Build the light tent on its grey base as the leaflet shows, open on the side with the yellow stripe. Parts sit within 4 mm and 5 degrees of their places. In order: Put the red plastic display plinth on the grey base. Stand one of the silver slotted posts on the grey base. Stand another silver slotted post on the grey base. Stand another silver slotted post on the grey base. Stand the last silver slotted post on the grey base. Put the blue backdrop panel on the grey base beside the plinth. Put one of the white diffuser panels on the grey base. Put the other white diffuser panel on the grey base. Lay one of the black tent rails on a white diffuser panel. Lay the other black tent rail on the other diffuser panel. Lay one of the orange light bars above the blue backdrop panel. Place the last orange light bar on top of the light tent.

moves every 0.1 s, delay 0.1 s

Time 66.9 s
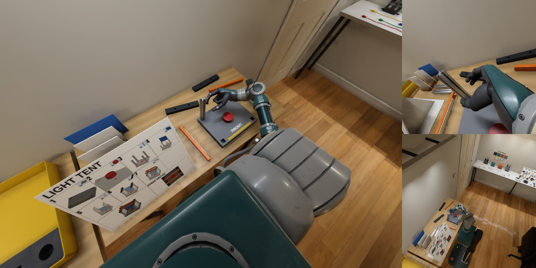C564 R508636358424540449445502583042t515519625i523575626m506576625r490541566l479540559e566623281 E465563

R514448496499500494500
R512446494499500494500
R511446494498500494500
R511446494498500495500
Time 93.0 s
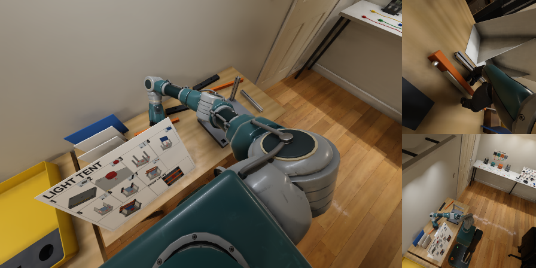C564 R436662342461591484540501408044t515519624i523581624m506574625r490540563l478540558e505599325 E465563

Ri500494500r500501501
Ri500495500r500501501l501499501
Ri500498500
R500496498t500499500i500501500m500502500
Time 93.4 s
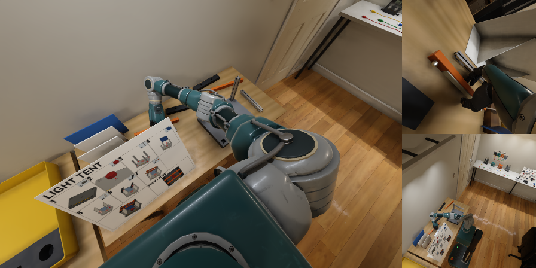C564 R436661342461591484540501408040t515519624i524575625m506574625r490540565l478539559e505599325 E465563

R500487498
R501477497
R503472493500497500500
R506475484499493500500e511496506
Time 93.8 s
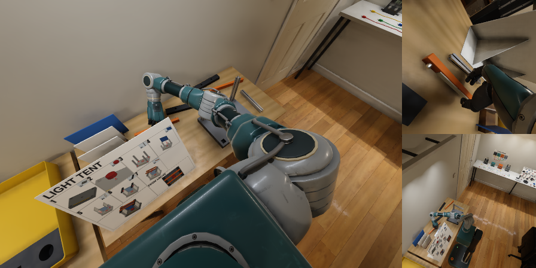C564 R437655341461591484540501409043t514518624i524576625m506576625r490540566l479539560e507599326 E465563

R511486470499488500500e516498506
R515496463499486500500e519499505
R515501467499488500500e515498504
R510501477500491499500e509498502
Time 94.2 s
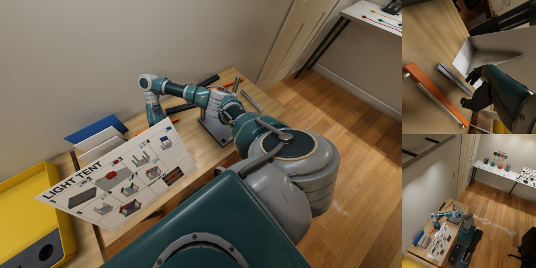C564 R441650331464591478553501415043t515518624i524576625m506576625r490540566l479539560e515598328 E465563

R505501488
hold
R500500499500500500500
hold
R499501499
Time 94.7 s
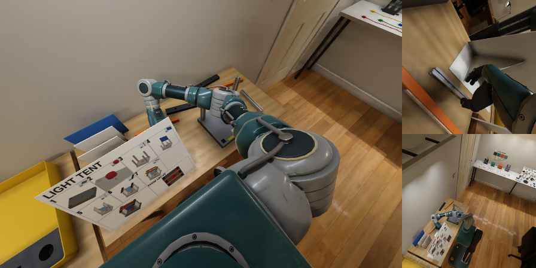C564 R443650325466591476560501420043t514518624i524576625m506576625r490540566l479539560e517598329 E465563

R499508499
R500515499
R500519499
R500519499500500501500
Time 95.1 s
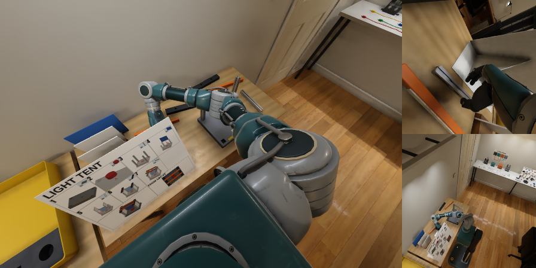C564 R443654326466591476560501420043t514518624i524576625m506576625r490540566l479539560e516599328 E465563

R500517499
R500514499
hold
hold
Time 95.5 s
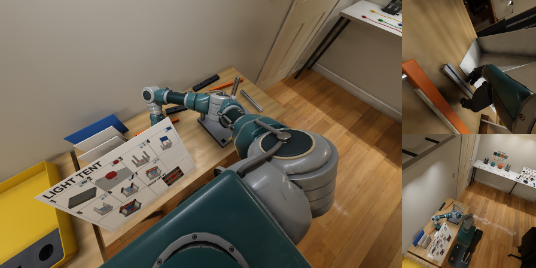C564 R443661326466591475560501420043t514518624i524576625m506576625r490540566l479539560e515601326 E465563

Rt500501500m500499500
Rt500505500i500496500m500495500
hold
Rm500495500
Rt500503500i500496500m500495500
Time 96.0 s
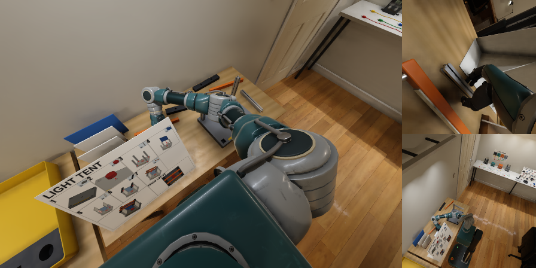C564 R443661326466591475560501420035t515522624i523573625m506571625r490540566l479539560e515601326 E465563

Rt500503500
Rt500503500i500496500m500495500
Rt500504500i500496500m500495500
Ri500496500m500495500
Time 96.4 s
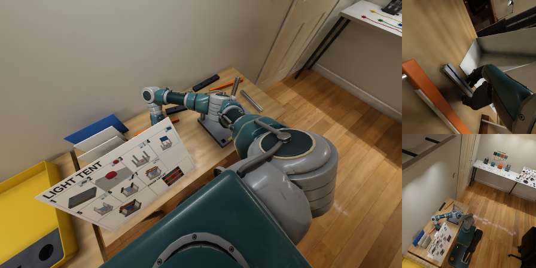C564 R443661326466591475560501420027t515525624i523569625m506566625r490540566l479539560e515601326 E465563

Rt500504500i500496500m500495500
Rt500504500i500496500m500501500
Rt500504500i500496500m500502500
Rt500499500i500496500
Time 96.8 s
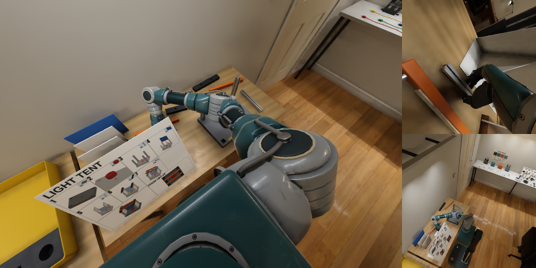C564 R443661326466591475560501420020t515529624i523565625m506563625r490540566l479539560e515601326 E465563

Ri500496500
Ri500495500
Rt501506499i500498499m500498499
Rt501513497i500496498m500495498r500500498l500500498
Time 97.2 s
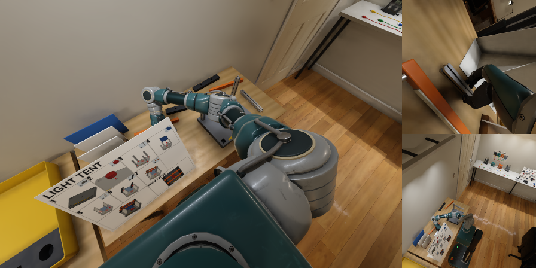C564 R443661326466591475560501420020t515528624i523561626m506564625r490540566l479539560e515601326 E465563

Rt502518495i499494497m500492497r500500497
Rt501512496i499494498m500495498l501500497
Rt501510497r500500497
Rr500500497l501501497
hold
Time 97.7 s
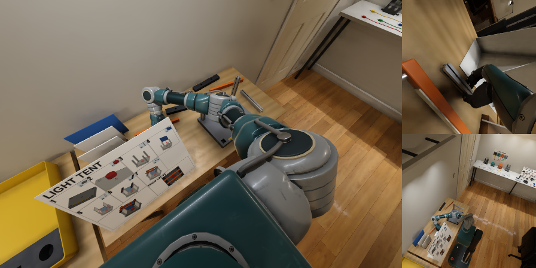C564 R443661326466591475560501420016t515531624i523562625m506562624r490540562l479539556e515601326 E465563

Rr500500497l500500498
Rl500500498
R500493499r500501497l500500498
R500483499
R501468499500501500500l500501498
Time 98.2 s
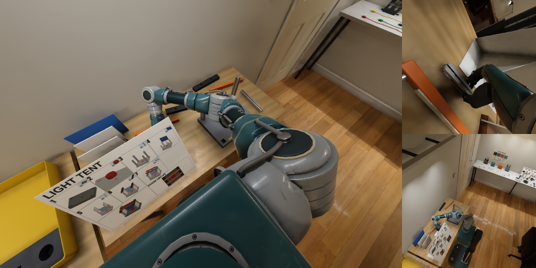C564 R443660326466591475560501420016t515531624i523562625m506562624r491541558l479540553e515601326 E465563

R502457500498503501500r499501499
R505451503495507503500t501512497m500495498
R509449505492511505500t501514496i499493498m500494498r499501499l500501499e523489510
R511449506490514505500t501515496i499492498m500493498r500501499e527490508
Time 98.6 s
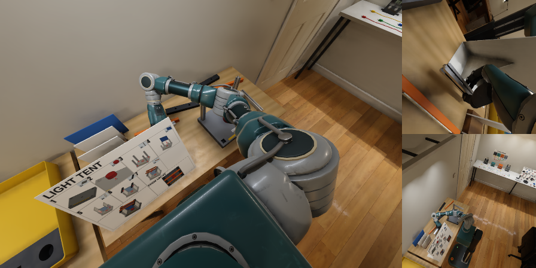C564 R444645326463589475556500417016t515531624i523562625m506562624r490541557l479541551e520598329 E465563

R511450506489515506500m499493497r500502499e527492506
R510452505489515506500m499492497e526494503
R510453505489514506500t501515495e525494502
R510454505489514506500e525494501
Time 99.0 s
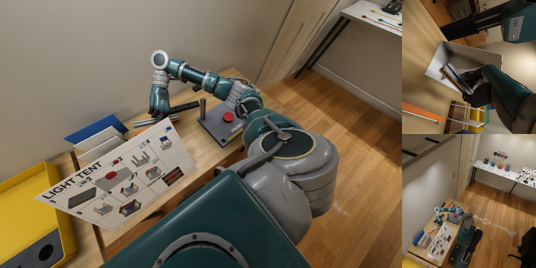C564 R449621329448580471535489407015t515532624i523562625m506562625r490543556l478541551e532594332 E465563

R510454505489515506500e525494500
R510455505489515506500e525494499
R510456504489515506500
R509456504489515506500
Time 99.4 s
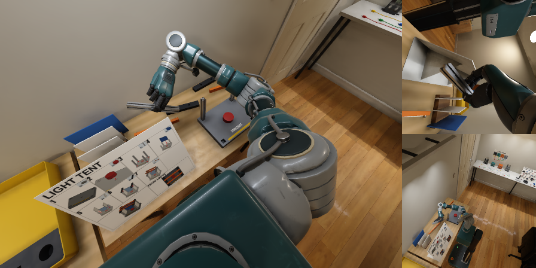C564 R452601332435571472516476404015t515532624i523562625m506562625r490543556l478541551e543591332 E465563

R509456504489515506500
R509456504489515506500
R510457503489515506500e525492495
R510457503489515505500e526491494
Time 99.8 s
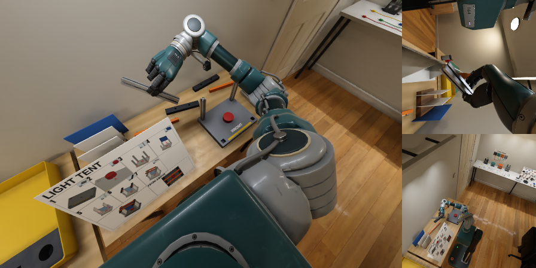C564 R456582335424560477497462408015t515532624i523562625m506562625r490543556l478541551e553589330 E465563

R510458503490515505500e525492493
R510459503490515505500e526491492
R511460502489515504500e527489491
R511461502489516504500e523493490
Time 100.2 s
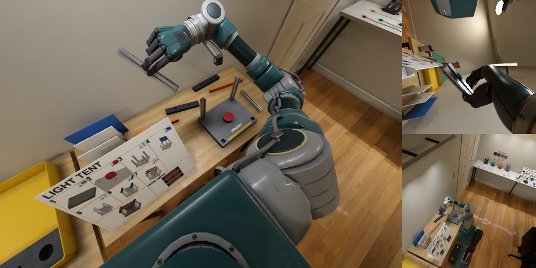C564 R460565337416552487481448417015t515532624i523562625m506562625r490543556l478541551e564585327 E465563

R511463501489516503500e518501489
R512464501489515502500e515504489
R513465501489515502500e519496489
R513467501490516501500e522491488
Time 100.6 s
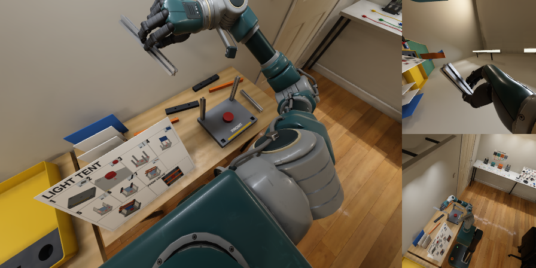C564 R465549339412547498466434433015t515532624i523562625m506562625r490543556l478541551e572583323 E465563

R514469500489516500500e522489488
R515471500489516499500
R515475500489515499500
R515477499489515498500
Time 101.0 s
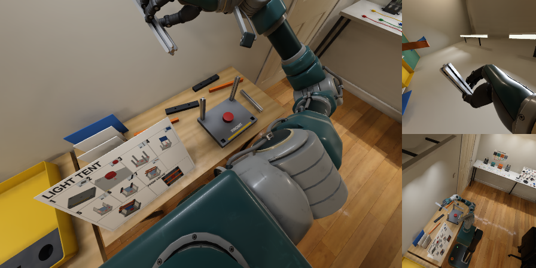C564 R472536340413549511452425454015t515532624i523561625m506562625r490543556l478541551e581577318 E465563

R515480499488515497500
R515483498488515496500
R515486498488514495500
R516489498488514494500
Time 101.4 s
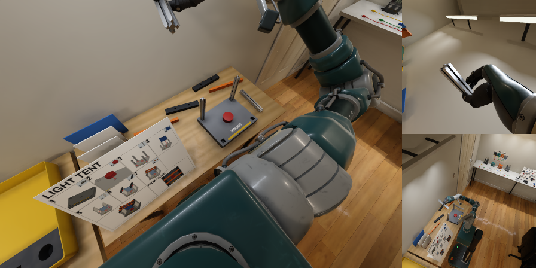C564 R479529341419555520442421479015t515532624i523561625m506562625r490543556l478541551e591567311 E465563

R517492498488513493500
R518495497488513493500
R518498497487513492500
R517501496487512491500
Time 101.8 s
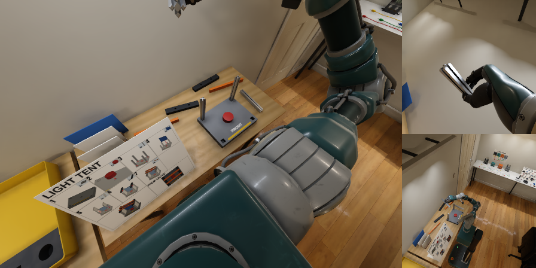C564 R486527341429566524433426505015t515532624i523561625m506562625r490543556l478541551e594566308 E465563

R517504496487512491500
R517507496486511492500
R518509496486511492500
R518512495486510493500
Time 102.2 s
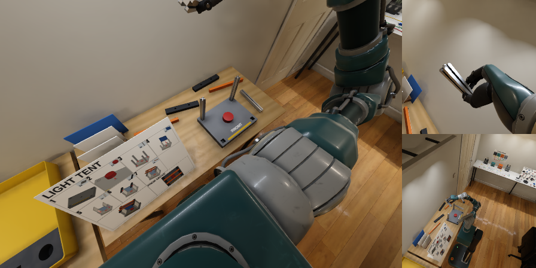C564 R494530340441578520428438531015t515532624i523561625m506562625r490543556l478541551e595566307 E465563

R519515494485510493500
R519520494484509494500
R519524494484509495500
R519529493483508496500e500524488
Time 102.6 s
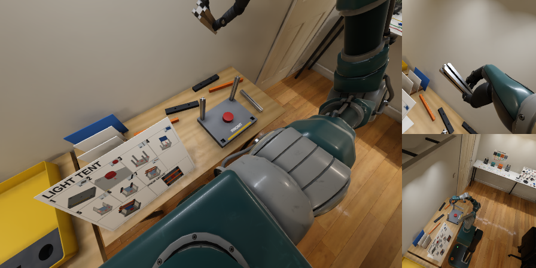C564 R503538337450586509429454553015t515532624i523561625m506562625r490543556l478541551e595570306 E465563

R519534492482507497500e501531483
R519541491482505499500e498541477
R518546490482504502500e494548470
R517549490483503504500
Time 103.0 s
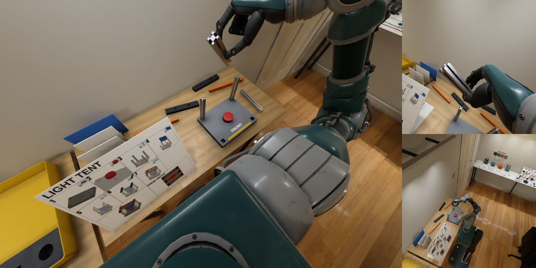C564 R511554334451587490434471570015t515532624i523561625m506562625r490543556l478541551e594583300 E465563

R515551489484502505500
R513553489485501506500e490541450
R511553489485501507500e490535446
R511553490486500508500e486531448
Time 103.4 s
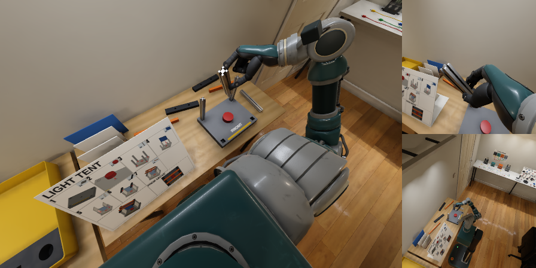C564 R516573330444579474438481576015t515532624i523561625m506562625r490543556l478541551e589603282 E465563

R510554490486500508500
R510554490486500508500
R510554490487500508500
R510554490487500508500
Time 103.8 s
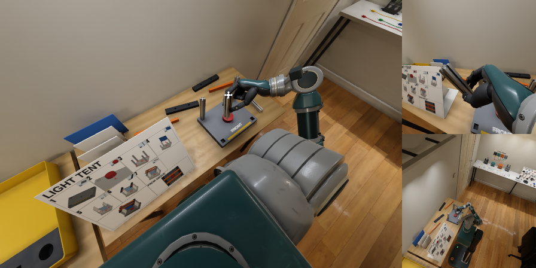C564 R521599325434562458440491580015t515532624i523561625m506562625r490543556l478541551e582615261 E465563

R510554490487500508500t501515495m500492496
R508551491489500507500
R506547493492500505500
R503538496495500502500
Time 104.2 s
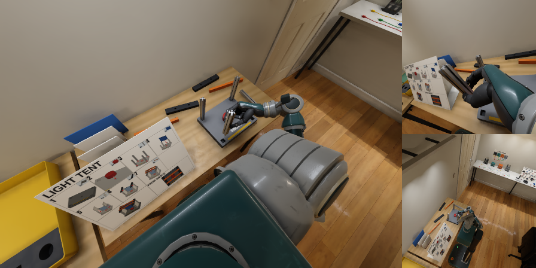C564 R525620320428546448441498581015t514531624i523561625m506562624r490543556l478541551e575620248 E465563

R501529499
R500517500
hold
hold
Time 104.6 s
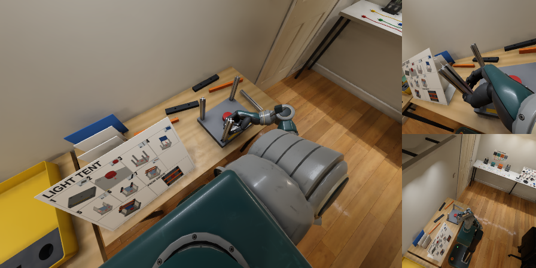C564 R526631320427543447441500581015t514531624i523561625m506562624r490543556l478541551e572621245 E465563

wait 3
R499500500
hold
hold
R498502501498500501500
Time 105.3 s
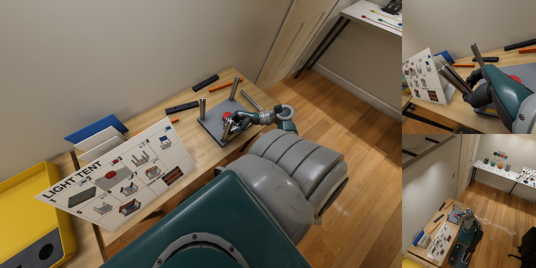C564 R526631320427544447441500581015t514531624i523561625m506562624r490543556l478541551e572621246 E465563

R498504501495501502500
R499505501496501502500
R499505500
R499505500t503516495i499494498
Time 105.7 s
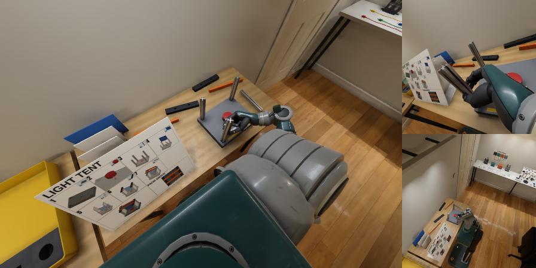C564 R525633320426540446442502581015t514531624i523561625m506562624r490543556l478541551e572621246 E465563

R499505500
R499505499
R499504499
R499503499
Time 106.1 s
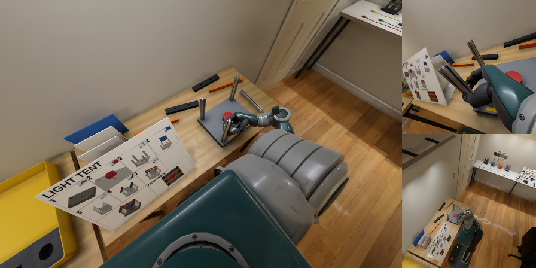C564 R525635320426539446442502581015t515532624i523561625m506562624r490543556l478541551e571622246 E465563

hold
hold
hold
R500504500
R500509500
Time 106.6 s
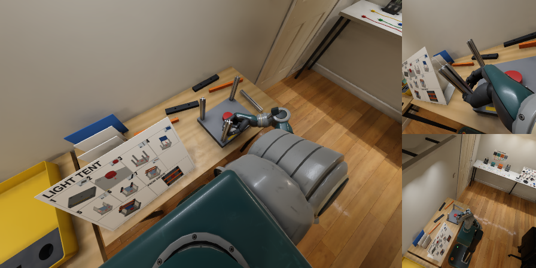C564 R525636320426539446442502581015t515532624i523561625m506562624r490543556l478541551e571622246 E465563

R500512499500499500500
R500511499501499500500
R500507499
hold
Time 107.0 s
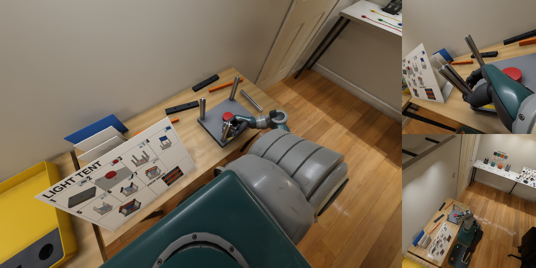C564 R525640320426540445441501581015t515532624i523561625m506562624r490543556l478541551e570623246 E465563

hold
R500501500t500508498i500496499m500496498
R500500500t500499500i500499500m500499500
Ri500501500m500501500
R499500499t500499500i499502500m500502500
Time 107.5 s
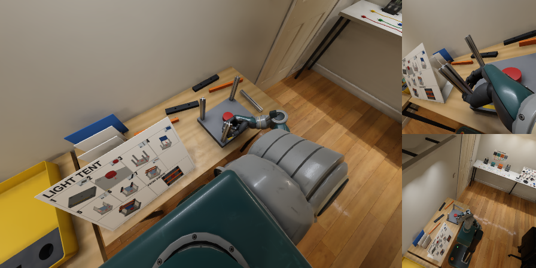C564 R526640320426540445441501581016t515531624i524562625m507562624r490543556l478541551e570623247 E465563

Rt500499500i500503500m500502500
Rt500497500i500503500m500503500
Rt500491500i500509500m500508500r500498504l500500502
Rt500490500i500510500m500510500r500499503l500499503
Rr500498507l501498506
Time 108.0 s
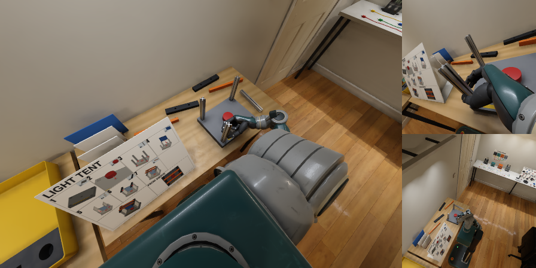C564 R526640320426540445441501581023t515528624i523565625m507566625r490543556l478541551e570623246 E465563

Rm500504501r500499504l500499504
Rr500500504
Rr500500502l500500502
Rr500500502
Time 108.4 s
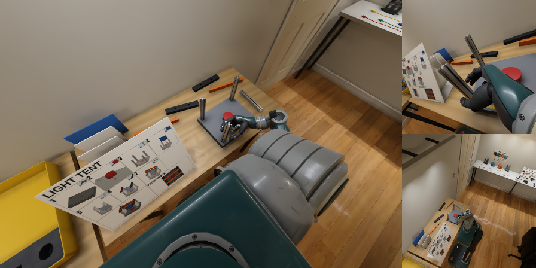C564 R526640320426540445441501581041t515519624i523575625m507575626r490541563l478540556e570623246 E465563

Rr500500502
Rr500500502l501500501
Rr500499501l501500501
R504497504r500499501
R512493509l500500501
R520489516
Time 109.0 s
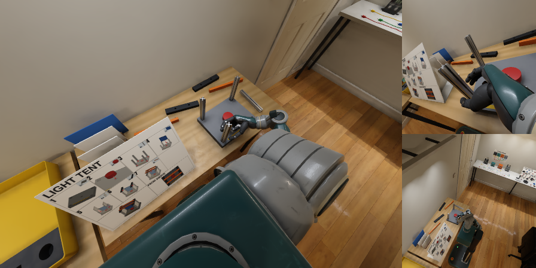C564 R526640321426540445441501581041t515519624i523575625m507575626r490540566l479539559e571622247 E465563

R526486522502499499500
R524489523506495499500
R518494522512492498500
R512498519515490497500
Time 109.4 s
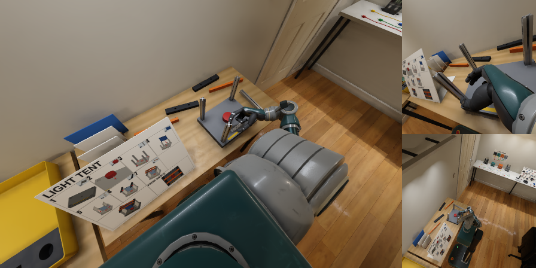C564 R536635329428542445439499579041t515519624i523575625m507575626r490540566l479539559e576620256 E465563

R510500517516489497500
R510500517515489497500e513487526
R511500517515490497500e514484525
R511500517516490497500e510487525
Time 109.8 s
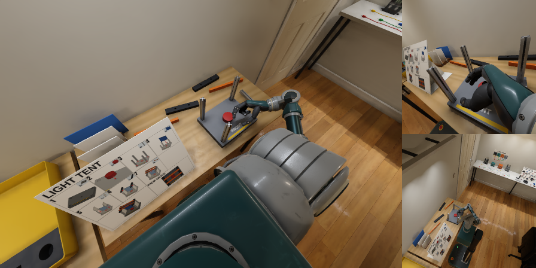C564 R542636337439557446427485567041t515519624i523575625m507575626r490540566l479539559e580616268 E465563

R510501517516490498500e508487524
R510501516516489497500e511483523
R511500516516490497500e509484522
R511500516516490497500e505488522
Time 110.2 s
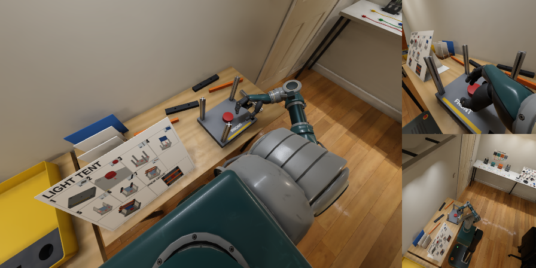C564 R547637344449571452417475550041t515519624i523575625m507575626r490540566l479539559e584610277 E465563

R510501516515490497500e502490522
R510501516515489497500e504486521
R510500516516489497500e507482519
R511500516516490497500e506483518
